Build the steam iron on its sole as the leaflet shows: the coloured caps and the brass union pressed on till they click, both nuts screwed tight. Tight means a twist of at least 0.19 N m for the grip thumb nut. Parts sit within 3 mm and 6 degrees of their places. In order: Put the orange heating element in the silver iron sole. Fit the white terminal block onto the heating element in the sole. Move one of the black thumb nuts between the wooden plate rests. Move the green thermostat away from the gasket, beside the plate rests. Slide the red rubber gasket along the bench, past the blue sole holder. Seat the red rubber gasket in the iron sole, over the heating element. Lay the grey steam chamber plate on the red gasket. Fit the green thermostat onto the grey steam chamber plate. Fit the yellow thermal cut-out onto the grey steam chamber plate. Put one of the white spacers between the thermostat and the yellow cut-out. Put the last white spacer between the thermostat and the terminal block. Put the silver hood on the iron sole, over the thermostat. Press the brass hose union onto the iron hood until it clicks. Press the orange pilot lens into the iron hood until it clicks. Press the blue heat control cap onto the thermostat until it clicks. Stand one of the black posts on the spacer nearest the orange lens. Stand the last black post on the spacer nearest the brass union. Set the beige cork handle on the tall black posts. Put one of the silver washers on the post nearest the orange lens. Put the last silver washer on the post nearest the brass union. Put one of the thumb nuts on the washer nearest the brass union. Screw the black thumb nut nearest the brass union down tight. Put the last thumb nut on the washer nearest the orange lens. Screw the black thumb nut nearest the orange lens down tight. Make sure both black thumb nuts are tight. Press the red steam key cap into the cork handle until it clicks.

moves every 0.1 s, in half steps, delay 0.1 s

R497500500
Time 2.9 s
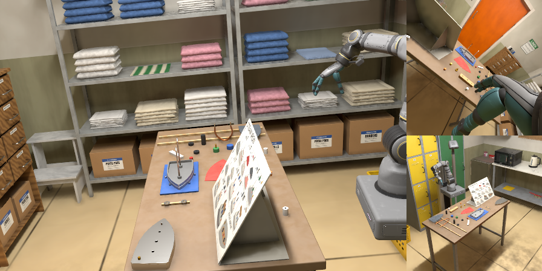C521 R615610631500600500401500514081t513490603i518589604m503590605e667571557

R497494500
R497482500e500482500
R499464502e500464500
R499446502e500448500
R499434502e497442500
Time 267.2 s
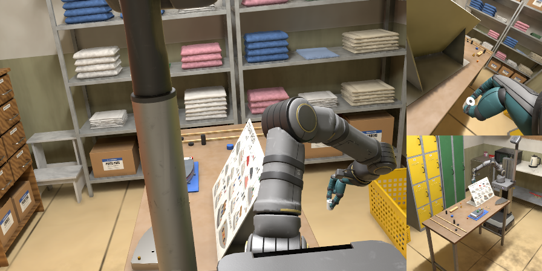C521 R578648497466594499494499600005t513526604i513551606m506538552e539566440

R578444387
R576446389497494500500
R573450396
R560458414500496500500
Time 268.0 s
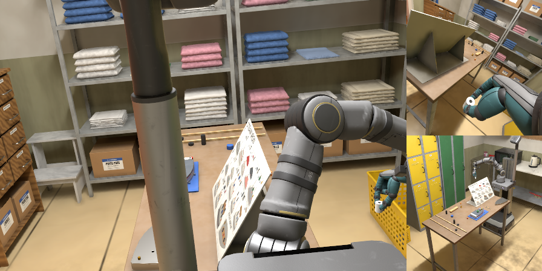C521 R598634468466594497489499599005t513526604i513551606m506538552e548563432

hold
hold
hold
B500501499
B500505497
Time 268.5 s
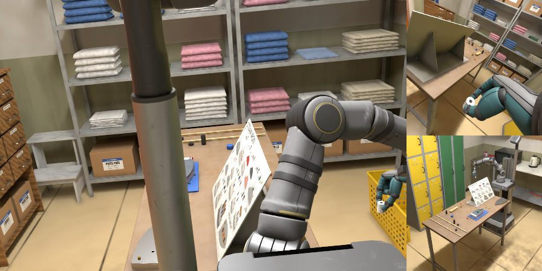C521 R599633467466594496489500599005t513526604i513551606m506538552e549563431

B499510495
B498516492
B498521488
B498526485
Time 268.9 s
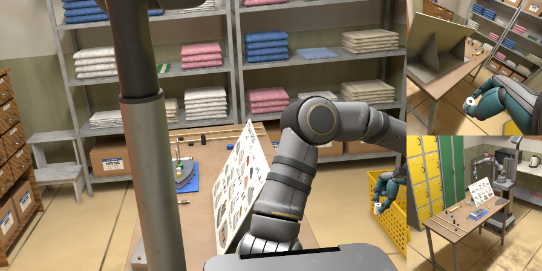C521 R596634465466594497491500600005t513526604i513551606m506538552e545563431

B497531483
B497537480
B497542477
B497546474
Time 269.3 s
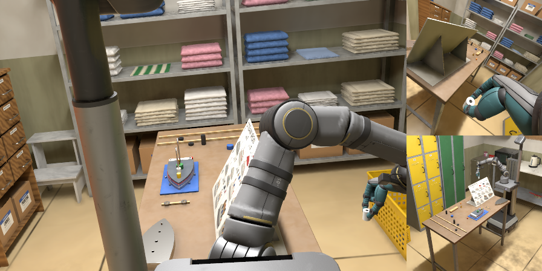C521 R586634459466594499496500600005t513526604i513551606m506538552e535563428

B496550472
B496554470
B496558468
B496561466
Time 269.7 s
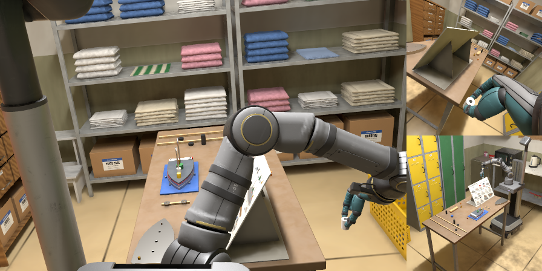C521 R571634452466594502505500600005t513526604i513551606m506538552e518563425

B496565464
B496568462
B495570461
B495571460
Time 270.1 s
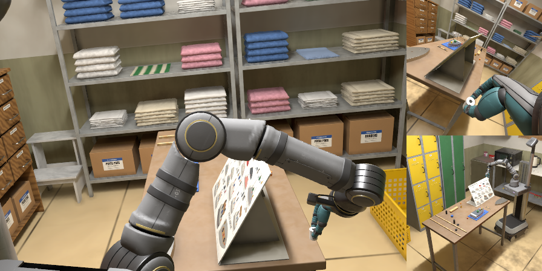C521 R553634445466594505514500599005t513526604i513551606m506538552e495563424

B496573459
B496575458
B495576458
B495576458
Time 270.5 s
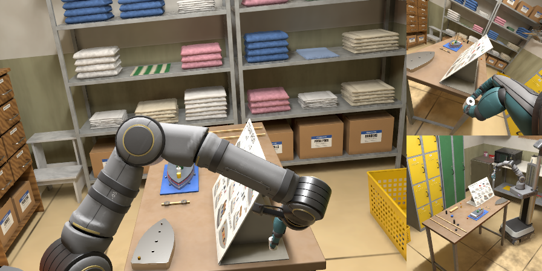C521 R526634439467594510528500596005t513526604i513551606m506538552e469563425

B496576458
B496576458
B495575458
B495574458
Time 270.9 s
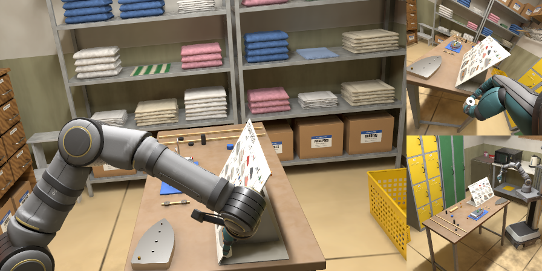C521 R504633437468594513538500593005t513526604i513551606m506538552e442563430

B496573459
B496571461
B496568462
B495565464
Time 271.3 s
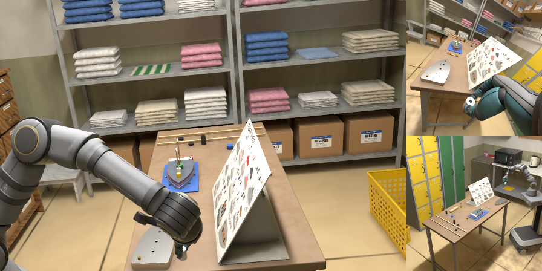C521 R476633437471594517550500587005t513526604i513551606m506538552e417563438

B496563465
B496560467
B496556469
B496551471
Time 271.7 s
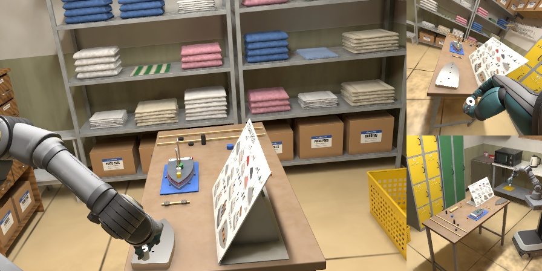C521 R455633440473594520559500581005t513526604i513551606m506538552e397563447

B497547473
B497543476
B497538479
B497533482
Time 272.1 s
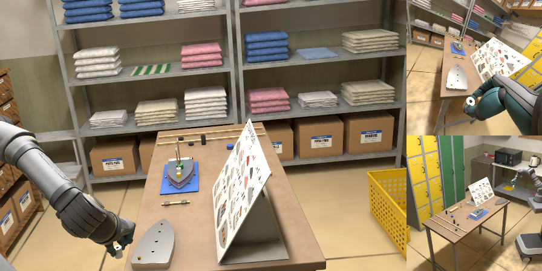C521 R441633443474594522565500576005t513526604i513551606m506538552e382563455

B497528484
B498523487
B499518490
B499513493
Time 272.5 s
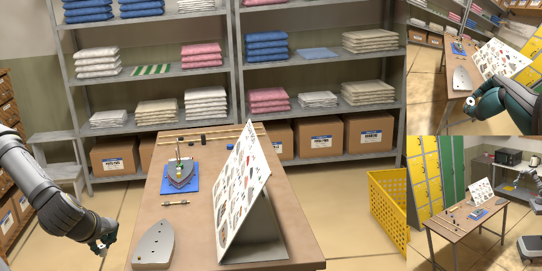C521 R432633445475594523568500573005t513526604i513551606m506538552e373563460

B499507496
B501503497
B505505494
B511512486
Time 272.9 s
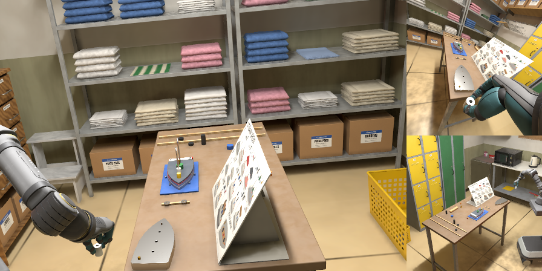C521 R430633446475594524569500572005t513526604i513551606m506538552e371563462

B518519478
B524524470
B530530463
B535535456
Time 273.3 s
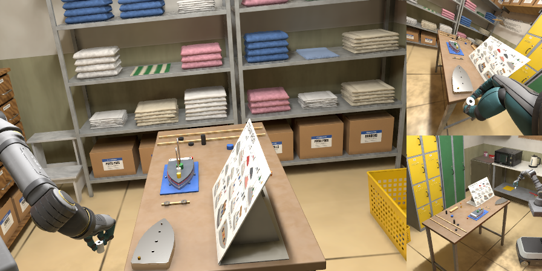C521 R430633449477594525573500568005t513526604i513551606m506538552e372563469

B540539451
B544543446
B547546442
B550548439
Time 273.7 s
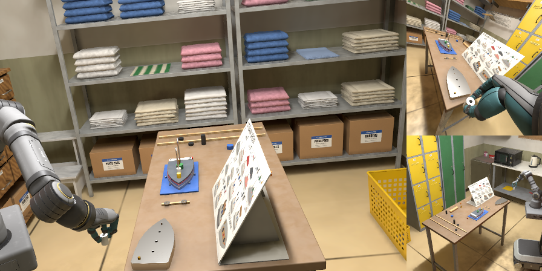C521 R431634457481594529583500555005t513526604i513551606m506538552e376563484

B551549438
B552550438
B551549438
B550548439
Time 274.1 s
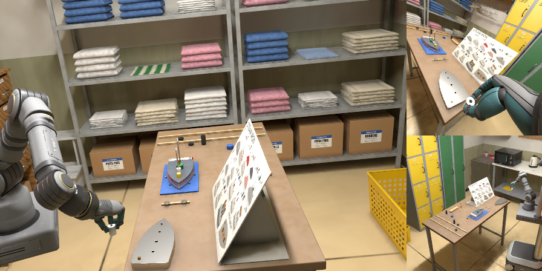C521 R434633466487594531592500539005t513526604i513551606m506538552e385563502

B547545442
B544543446
B540539451
B535535456
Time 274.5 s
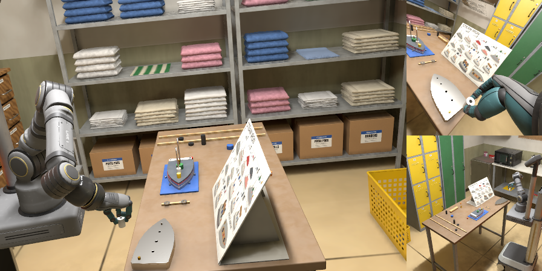C521 R439633474492594533597500523005t513526604i513551606m506538552e396563518

B530530463
B524524470
B518518478
B511512485
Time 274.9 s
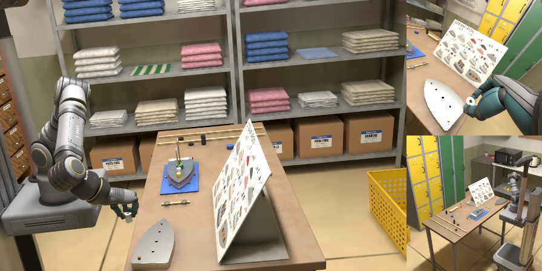C521 R442633478496594534599500513005t513526604i513551606m506538552e405563527

B505506493
hold
hold
hold
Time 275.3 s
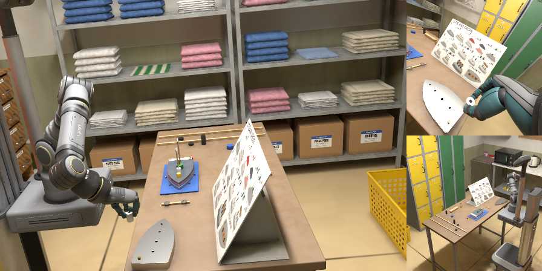C521 R442633479496594534599500511005t513526604i513551606m506538552e407563529

hold
hold
Re512506505
Re526514509
Re538522511
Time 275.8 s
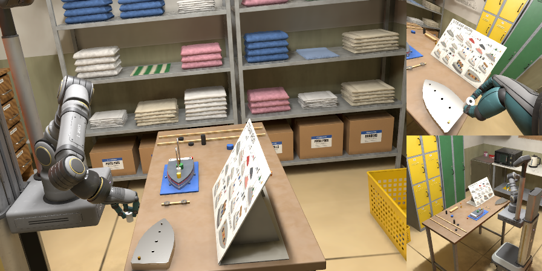C521 R442633479496594534599500511005t513526604i513551606m506538552e407563529

R502500501e542526515
R506498524e532512530
R514498551
R524494589500502500500
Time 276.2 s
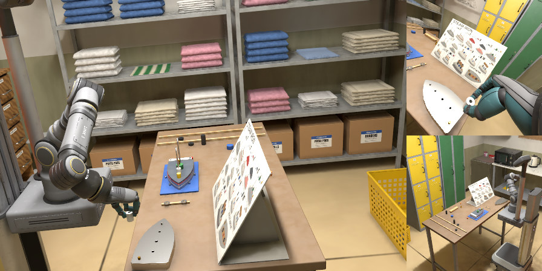C521 R442634479496594534599500511005t513526604i513551606m506538552e413567532

R530494615
R535492635500504500500
R537492642
R536492643e412448585
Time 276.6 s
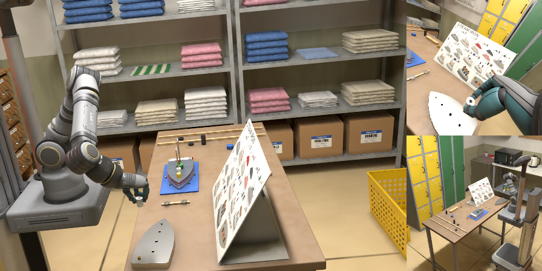C521 R447632498497594533600500509005t513526604i513551606m506538552e409560545

R535494640502502501500e410458575
R535494640e427476580
R536496643502502501500e450494596
R536494646503502500500
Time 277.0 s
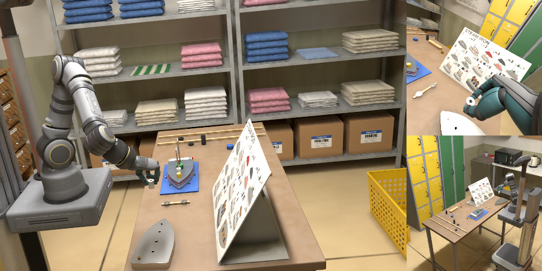C521 R452631517497594533600500508005t513526604i513551606m506538552e396552558

R537492647
R539490646501502498500
R539490646501502498500
R537490645501502498500
